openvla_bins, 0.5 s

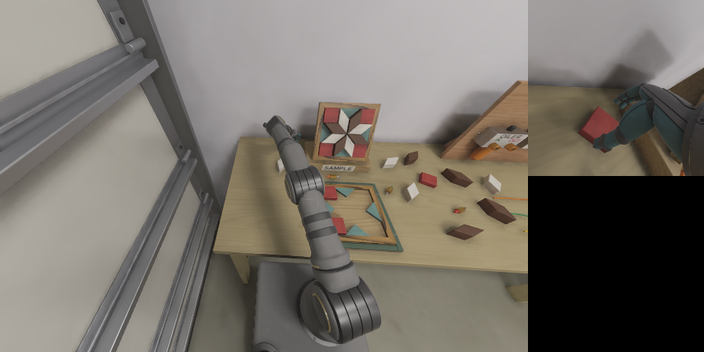R 126 -163 871, 1 48 88, 82 -51 27, 68, tips 13 -1 105, 18 79 106, 3 80 105. Base. Camera 1459, 0 -65 -76

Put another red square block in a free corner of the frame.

128 130 130 128 128 128 215 128 128 128 128 128 128 128 128 128 128 128 128
